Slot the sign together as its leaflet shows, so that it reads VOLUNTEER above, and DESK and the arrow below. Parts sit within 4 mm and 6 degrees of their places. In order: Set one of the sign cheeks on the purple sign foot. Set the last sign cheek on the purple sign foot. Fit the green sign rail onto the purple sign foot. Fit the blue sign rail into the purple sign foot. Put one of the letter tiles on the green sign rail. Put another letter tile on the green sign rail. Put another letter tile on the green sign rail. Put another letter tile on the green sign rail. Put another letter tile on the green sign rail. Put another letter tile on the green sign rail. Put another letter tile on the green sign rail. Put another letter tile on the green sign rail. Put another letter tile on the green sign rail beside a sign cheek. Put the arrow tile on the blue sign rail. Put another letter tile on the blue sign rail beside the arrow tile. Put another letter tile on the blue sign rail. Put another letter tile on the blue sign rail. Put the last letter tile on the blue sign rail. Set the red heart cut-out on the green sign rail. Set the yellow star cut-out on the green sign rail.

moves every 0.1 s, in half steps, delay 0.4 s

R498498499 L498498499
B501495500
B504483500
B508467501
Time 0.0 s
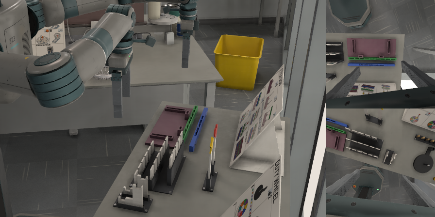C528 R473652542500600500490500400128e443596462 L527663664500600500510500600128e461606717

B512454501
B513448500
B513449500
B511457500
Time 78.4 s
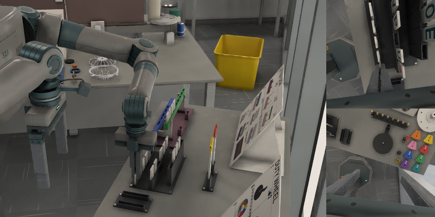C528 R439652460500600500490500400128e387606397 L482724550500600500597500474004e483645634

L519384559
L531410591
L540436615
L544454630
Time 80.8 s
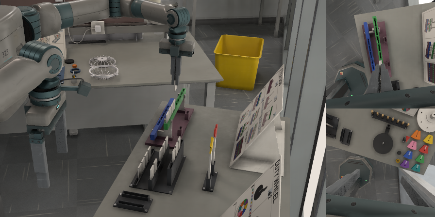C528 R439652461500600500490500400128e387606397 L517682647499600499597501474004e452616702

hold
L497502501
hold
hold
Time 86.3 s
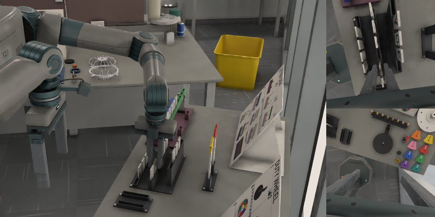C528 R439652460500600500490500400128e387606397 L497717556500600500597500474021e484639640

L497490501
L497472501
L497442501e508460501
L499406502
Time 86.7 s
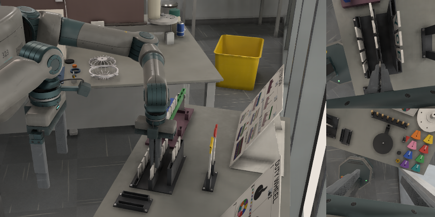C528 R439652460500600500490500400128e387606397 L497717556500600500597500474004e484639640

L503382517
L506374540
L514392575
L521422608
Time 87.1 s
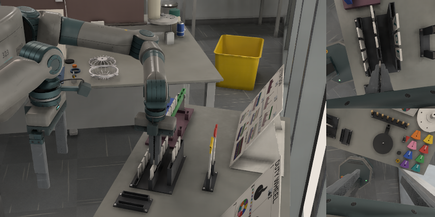C528 R439652460500600500490500400128e387606397 L497712556500600500597500474004e484638640

L527450633
L531468646
L531474650
L531476650e448476619
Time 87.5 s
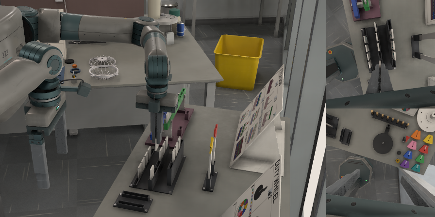C528 R439652460500600500490500400128e387606397 L499693563500600500597500474004e485626645

L531476650
L531476650
L531476650
L531478650
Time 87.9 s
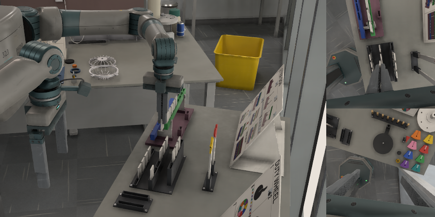C528 R439652460500600500490500400128e387606397 L504688585500600500597500474004e479622664

L531478650
L531478650e437488577
L531476650e436482572
L531476650
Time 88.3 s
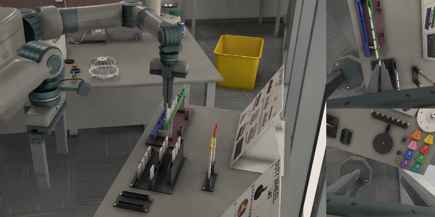C528 R439652460500600500490500400128e387607397 L509684608500600500597500474004e470619682

L530484647
L531494644
L525522623
L517558589
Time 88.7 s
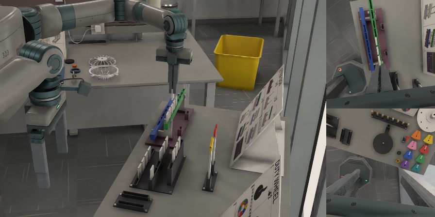C528 R439652460500600500490500400128e387606397 L514681632499600500597500474004e459617695

L509580552
L503582523
L500562509e501518498
L498536504
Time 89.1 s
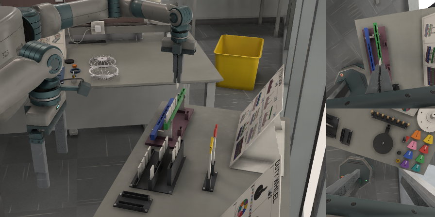C528 R439652461500600500490500400128e387606397 L519682654499600499597501474004e451617703

hold
hold
hold
hold
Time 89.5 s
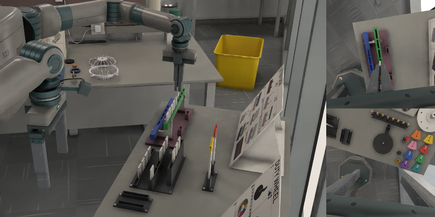C528 R439652461500600500490500400128e387606397 L520694658499600500597501474004e449621705

hold
L498498499
L497498497
hold
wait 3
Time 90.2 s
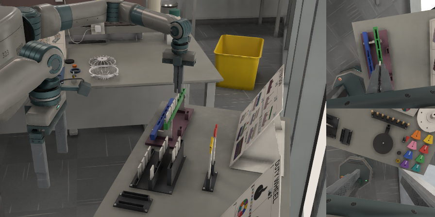C528 R439652461500600500490500400128e387606397 L520695658500600500597500474004e449621705

L498508499
L498516499
L498522499
L498520499
L497520501
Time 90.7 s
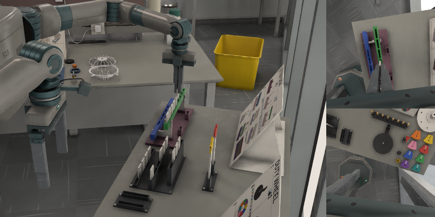C528 R439652461500600500490500400128e387606397 L520695658500600500597500474004e449621705

L497520501
L497520501
L498516499
L498510499
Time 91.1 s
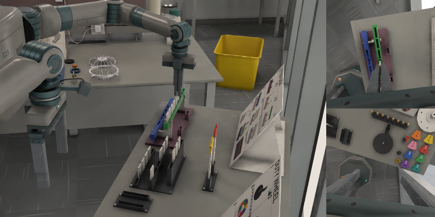C528 R439652461500600500490500400128e387606397 L520698658500600500597500474004e449623704

hold
hold
L497500501501498498517
hold
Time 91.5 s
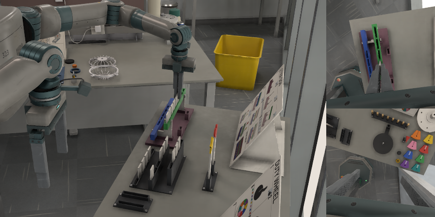C528 R439652461500600500490500400128e387606397 L520701658500600500597500474004e449624704

L499500502
L497498501500500500500
L498496499
L498480499
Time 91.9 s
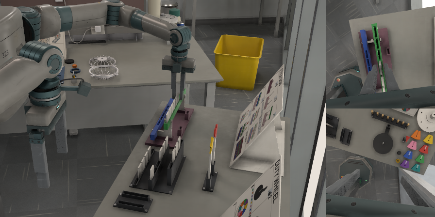C528 R439652461500600500490500400128e387606397 L520702658500600500597500474021e449624704

L498458499
L498422499
L495394496
L487388470
L474406440e517466488
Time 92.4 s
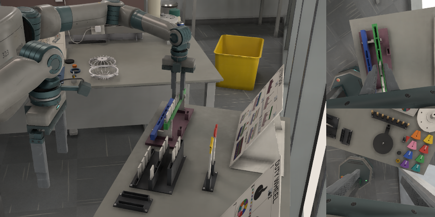C528 R439652461500600500490500400128e387606397 L520701658500600500597500475021e449624704

L462450406e528478477
L452494384
L447526370
L445538365
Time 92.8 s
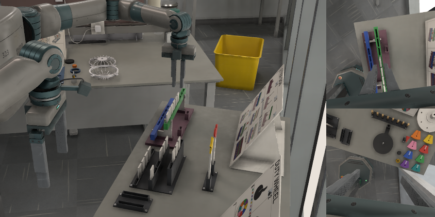C528 R439652461500600500490500400128e387606397 L519686656500600500597500475021e449620705

L443544364
L443544364
L443544364e557528433
L443544364e561524424
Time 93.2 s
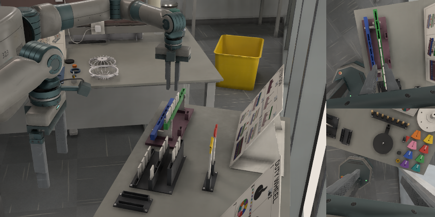C528 R439652460500600500490500400128e387606397 L512684638501600501597500475021e453618701

L443544364
L443544364
L444544367
L445546370
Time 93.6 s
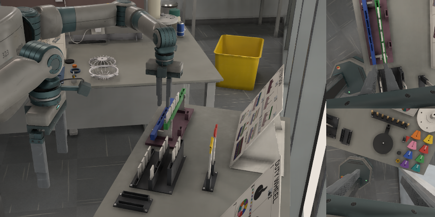C528 R439652460500600500490500400128e387606397 L504691616500600501597500475021e462622692

L450562383
L459578402
L471598434
L483608464
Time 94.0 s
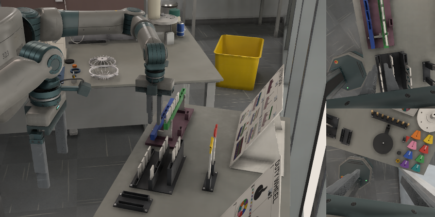C528 R439652460500600500490500400128e387607397 L495699595500600501597500475021e472626678

L492598488
L495580498
L497548501
L497524501
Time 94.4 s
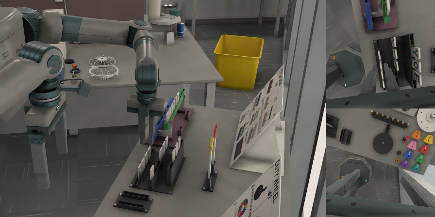C528 R439652460500600500490500400128e387607397 L490711579500600501597500475021e478635664

hold
hold
hold
hold
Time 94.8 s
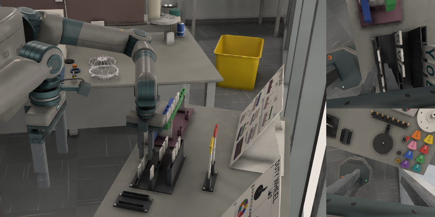C528 R439652460500600500490500400128e387607397 L489724578500600501597500475021e477644661

hold
L498498504
hold
hold
L498500504498500499479
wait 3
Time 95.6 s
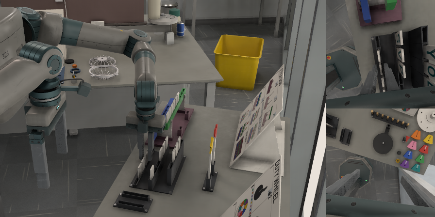C528 R439652460500600500490500400128e387607397 L489724579500600500597500475021e476644661

L499490502
L499474502e504478500
L499442502
L499406502
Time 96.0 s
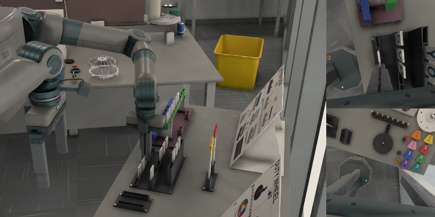C528 R439652460500600500490500400128e387607397 L489724579500600500597500475004e476644662

L502380510
L506368525
L517378554
L529402586
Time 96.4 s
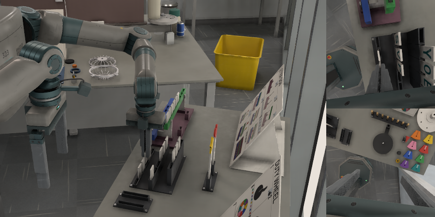C528 R439652460500600500490500400128e387606397 L489719579501600500597499475004e477642662

L540428615
L546446631502500501500
L550456637
L552458638e442466590
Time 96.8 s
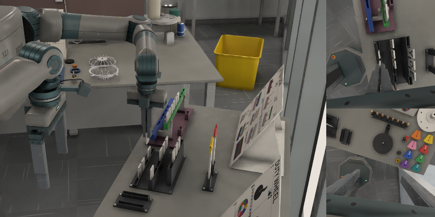C528 R439652460500600500490500400128e387606397 L491700583501600500597499475004e477631666

L551460640e440470583
L551462640e438472579
L549462639e443472568
L549462639
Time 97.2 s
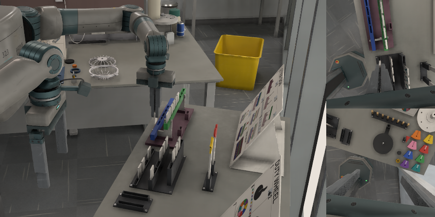C528 R439652460500600500490500400128e387606397 L498691603500600500597500474004e470624681

L549462639
L551458640
L551460640
L551460640
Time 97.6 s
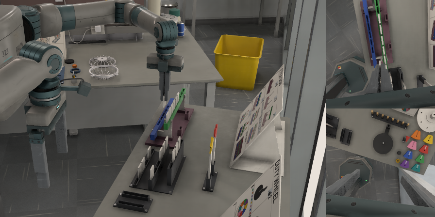C528 R439652460500600500490500400128e387605397 L506685625500600500597500474004e460619694

L548476632
L543506618e476498520
L532546594
L519580559
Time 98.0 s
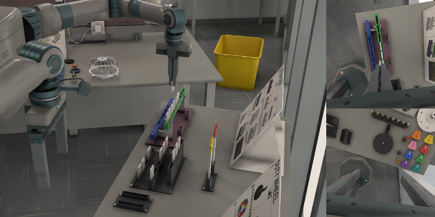C528 R439652461500600500490500400128e387606397 L515679646500600500597500474004e452617702

L507594527
L502586510
L499562502
L498534499
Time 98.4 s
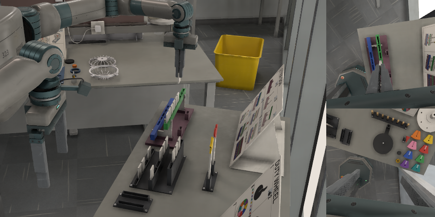C528 R439652461500600500490500400128e387606397 L521681665500600500597500475004e447616706

L496514498
hold
hold
hold
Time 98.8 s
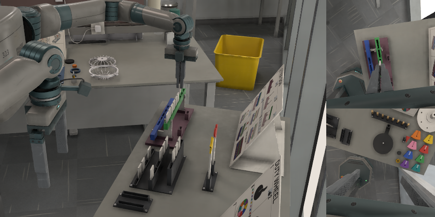C528 R439652461500600500490500400128e387606397 L522694667500600500597500474004e447621706

hold
hold
L498498499
L499498497
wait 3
L497506501
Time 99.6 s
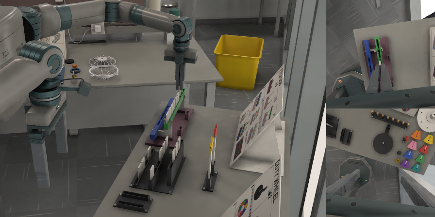C528 R439652461500600500490500400128e387606397 L522695667500600500597500475004e447622706

L497514501
L497520501
L497520501
L497520501
L497520501
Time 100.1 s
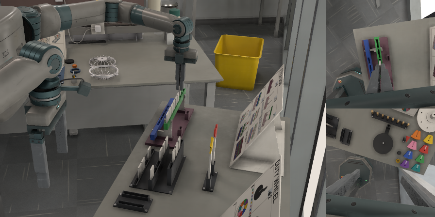C528 R439652461500600500490500400128e387606397 L522695666500600500597500475004e447622706

L497520501
L498516499
L498510499
hold
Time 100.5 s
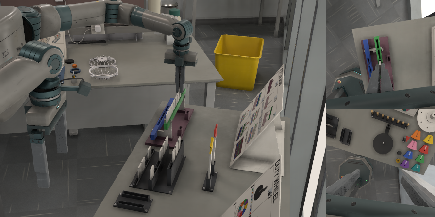C528 R439652461500600500490500400128e387606397 L522699666500600500597500475004e447623706

hold
hold
hold
L497500501502500501517
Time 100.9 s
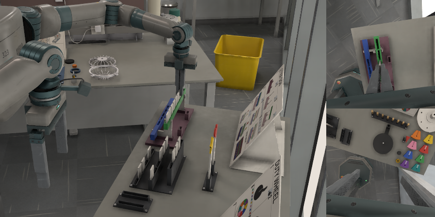C528 R439652461500600500490500400128e387606397 L522702666500600500597500474004e447625706

hold
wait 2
L500488500
L498470499
L498440490e505476498
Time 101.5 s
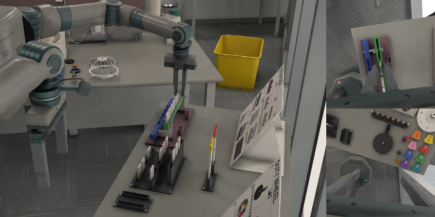C528 R439652461500600500490500400128e387606397 L522702666500600501597500474021e447625706

L496410474e511464494
L495410443e523464484
L490438405e535478472
L489474374e551496455
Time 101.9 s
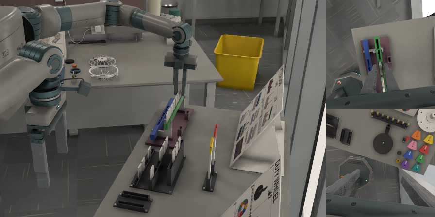C528 R439652461500600500490500400128e387606397 L522701667500600501597500474021e447624706

L488500358e561504444
L487512349
L487516349498500499500
L485516348
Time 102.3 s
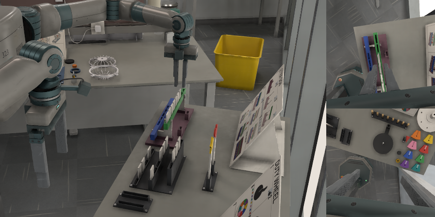C528 R439652461500600500490500400128e387606397 L522688659501600501597500475021e449619704

L485516348
L485516348497500501500
L487516349e566516403
L487518349e566512394
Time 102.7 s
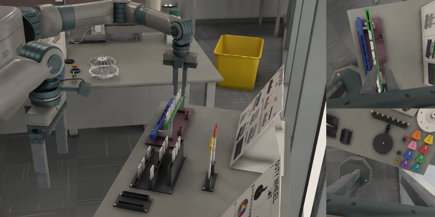C528 R439652460500600500490500400128e387606397 L520689637500600502597500475021e459620695

L487518349
L485518348
L485516348
L486528362
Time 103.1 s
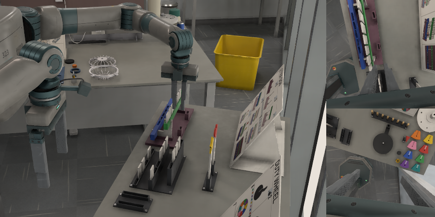C528 R439652460500600500490500400128e387606397 L519692613500600501597500475021e469623682

L488550382
L492568417
L494572451e508538453
L496560480
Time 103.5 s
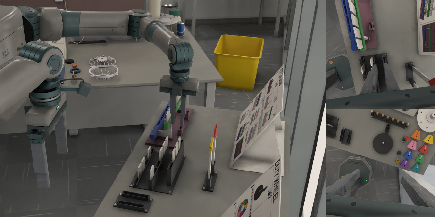C528 R439652460500600500490500400128e387606397 L517695588500600501597501475021e479625664

hold
hold
L499504502
L499500502
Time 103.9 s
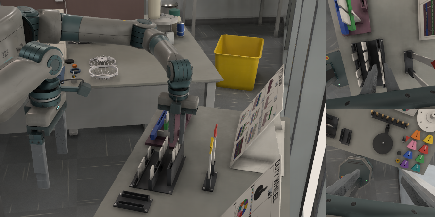C528 R439652460500600500490500400128e387606397 L516704572499600501597501475021e483631651

hold
hold
hold
L498498504
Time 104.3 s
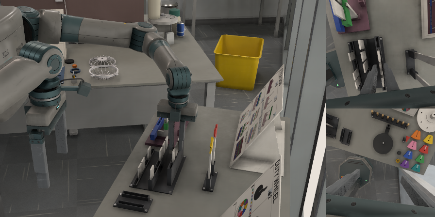C528 R439652460500600500490500400128e387606397 L516709572500600500597500475021e483633650

hold
L498498504
hold
hold
L498498504500502500479
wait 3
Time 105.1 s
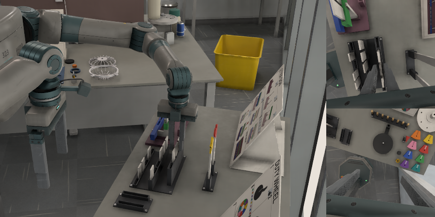C528 R439652460500600500490500400128e387606397 L516709572500600500597500475021e483633650

L497488501
L497472501
L497442501
L499406502
L500380515
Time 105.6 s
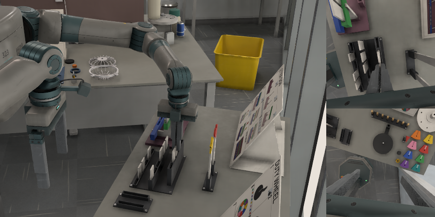C528 R439652460500600500490500400128e387606397 L516709572500600500596500474004e483633650

L501372538
L502392573
L508426609e472458586
L509458636e462472603
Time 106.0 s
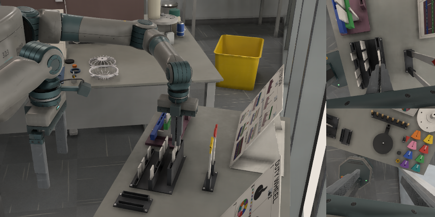C528 R439652460500600500490500400128e387606397 L516702572500600500596500474004e483630651

L511478650e453484608
L511486654e446492609
L512486653e441494605
L511488654500498500500e440490598
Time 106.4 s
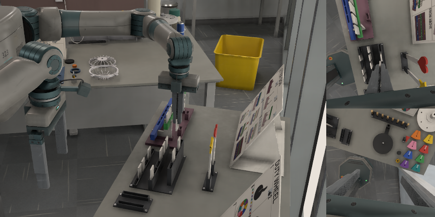C528 R439652460500600500490500400128e387606397 L516685580500600500596500474004e482620659

L511490654
L511490654
L511490654
L511488654
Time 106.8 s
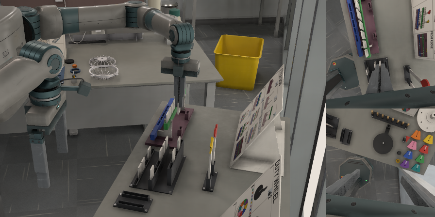C528 R439652460500600500490500400128e387606397 L519681604500600500596500474004e473618676

L511490654
L511488654e443492558
L512490653e446488552
L511494650
